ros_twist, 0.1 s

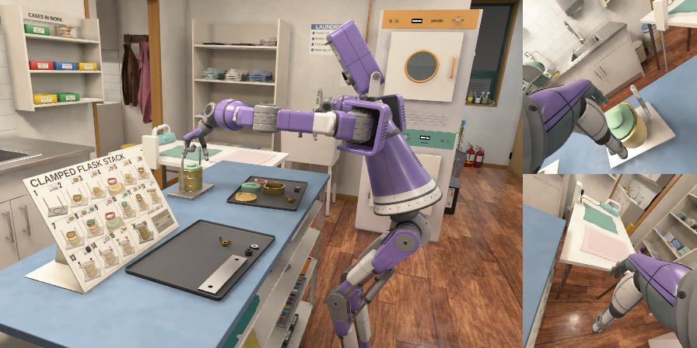R 507 -482 168, 1 2 -100, 95 -30 1, 96, tips 15 -9 124, 24 103 125, 6 103 125, -10 40 66. L 715 267 161, 0 -1 -100, -98 -18 0, 65, tips 15 9 124, 16 -99 126, 6 -43 74, -10 -41 65. Base. Camera -267 1465 536, 46 -84 -28, -87 -49 4

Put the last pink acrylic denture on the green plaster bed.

right_twist: {linear: {x: 0.000, y: 0.000, z: 0.000}, angular: {x: 0.00, y: 0.00, z: 0.00}}
right_gripper: {position: 0.096}
right_thumb: {thumb_x: 0.000, thumb_y: 0.000, thumb_z: 0.000}
right_index: {index_x: 0.000, index_y: 0.000, index_z: 0.000}
right_middle: {middle_x: 0.000, middle_y: 0.000, middle_z: 0.000}
right_ring: {ring_x: 0.000, ring_y: 0.000, ring_z: 0.000}
left_twist: {linear: {x: -0.199, y: -0.087, z: 0.009}, angular: {x: 0.00, y: 0.00, z: 0.00}}
left_gripper: {position: 0.050}
left_thumb: {thumb_x: 0.001, thumb_y: -0.034, thumb_z: -0.005}
left_index: {index_x: 0.000, index_y: 0.014, index_z: 0.000}
left_middle: {middle_x: 0.000, middle_y: 0.000, middle_z: 0.000}
left_ring: {ring_x: 0.000, ring_y: 0.000, ring_z: 0.000}
cmd_vel: {linear: {x: 0.000, y: 0.000}, angular: {z: 0.00}}
